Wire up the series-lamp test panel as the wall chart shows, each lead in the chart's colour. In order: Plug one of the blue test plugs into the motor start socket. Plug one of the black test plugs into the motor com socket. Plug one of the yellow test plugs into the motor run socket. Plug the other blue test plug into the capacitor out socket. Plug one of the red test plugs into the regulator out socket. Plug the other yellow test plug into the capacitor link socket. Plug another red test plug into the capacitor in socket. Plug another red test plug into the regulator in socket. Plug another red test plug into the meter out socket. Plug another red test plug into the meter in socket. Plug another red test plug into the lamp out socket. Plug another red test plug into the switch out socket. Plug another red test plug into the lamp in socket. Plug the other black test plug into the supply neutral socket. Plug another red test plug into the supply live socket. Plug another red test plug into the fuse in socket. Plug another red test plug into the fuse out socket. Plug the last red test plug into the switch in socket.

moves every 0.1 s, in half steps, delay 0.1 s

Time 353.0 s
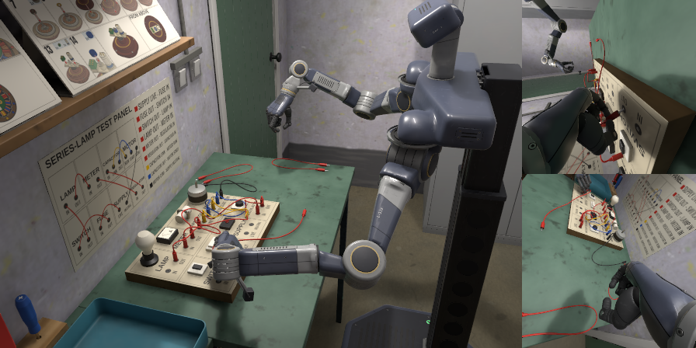C530 R510681642500600500426501433010t518529607i518565608m506544575r490540567l478539560e595665658 L459706490436562546441500419000t519464606i519444607m507455562r490457556l478458551e549672439

L505506498
L505506498
L505506498
hold
hold
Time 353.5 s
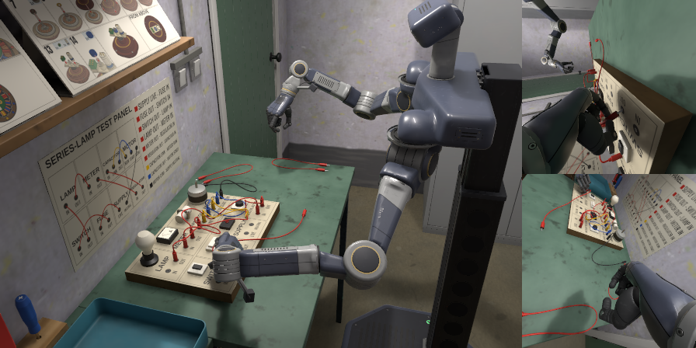C530 R510681642500600500426501433010t518529607i518565608m506544575r490540567l478539560e595665658 L459707490436562546441500419000t518464605i519444607m507455562r490457556l478458551e549672440

L508500497
L511500494499500497500t502490495i503512491
L514500491497500497500t501491496i502511492
L518500488496500494500t501492497i502510493
L518502486493500491500t502493497
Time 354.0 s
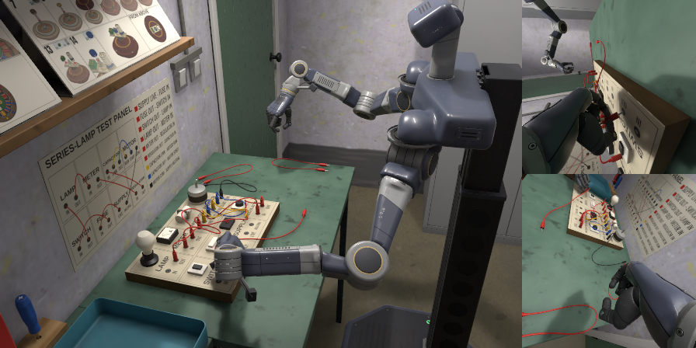C530 R510681642500600500426501433010t518529607i518565608m506544575r490540567l478539560e595665658 L462706489438564545441500419000t517464606i520444607m507455562r490457556l478458551e551671438

L517504485490500487500i501510493
L513506490493500491500t503493497i502509494
Lt501490495i501509495
hold
hold
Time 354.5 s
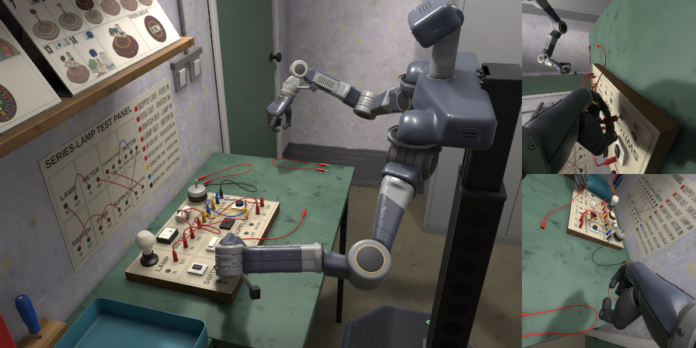C530 R510681642500600500426501433010t518529607i518565608m506544575r490540567l478539560e595665658 L464707487442569542441500419001t518465606i519443608m507455562r490457556l478458551e551670437

Li501510495
L503504499t502484491i503515491m500500501r500501501l500500501
L503510497t503479487i504520486
L501514496
L501516496r500499500l501500500
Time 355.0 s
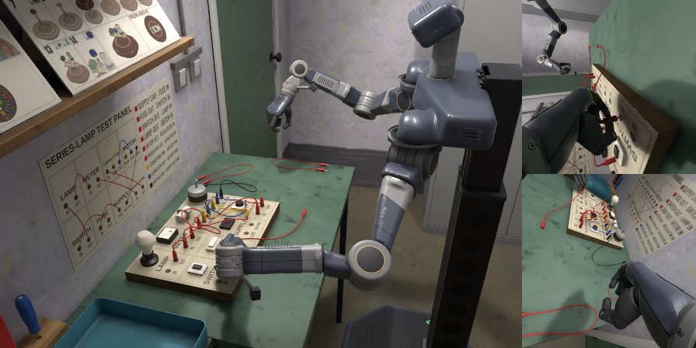C530 R510681642500600500426501433010t518529607i518565608m506544575r490540567l478539560e595665658 L464708487442569543441500419000t517464606i518443608m506455563r490458557l478458552e551670438

L501516496m500500499r500499499
L500518494
L500518494
L500520496
L500520496
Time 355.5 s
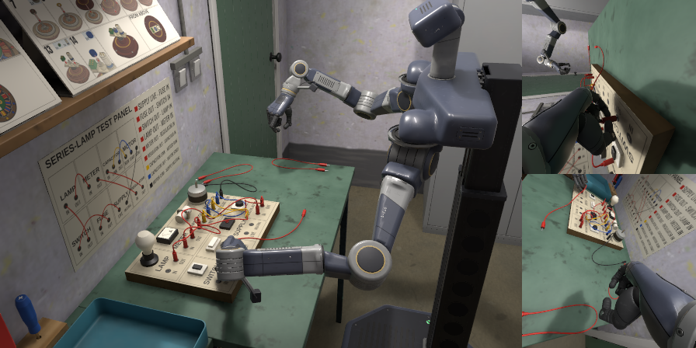C530 R510681642500600500426500433010t518529607i518565608m506544575r490540567l478539560e595665658 L464709487442569543441500419000t516464605i519442609m507455562r490457556l478458551e551671438

L501518496
L501518496
L501520496
hold
hold
L501508498t505481489m500500501
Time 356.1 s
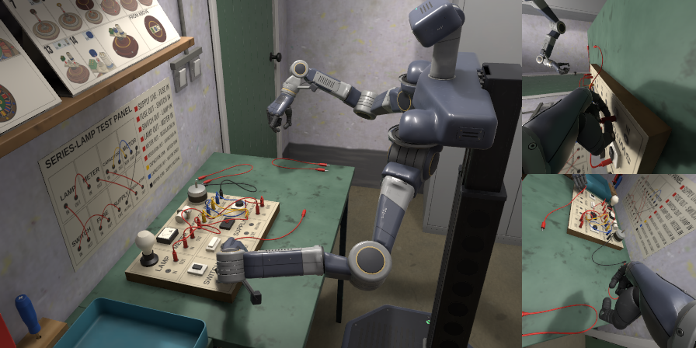C530 R510681642500600500426500433010t518529607i518565608m506544575r490540567l478539560e594665658 L464710487441569543441500419000t515464605i519442609m507455562r490457556l478458551e551672438

L501500498500500500500t504488494i503513491m500500504r500502502l500500501
L501498498t503499500i500501497m500500507r500501504l501502506
Lt502507501i499493499m500501510r500502509l501502507
Lt502508501i499493499r500502508
L504496500i499493500m500501504r500501506l500501503
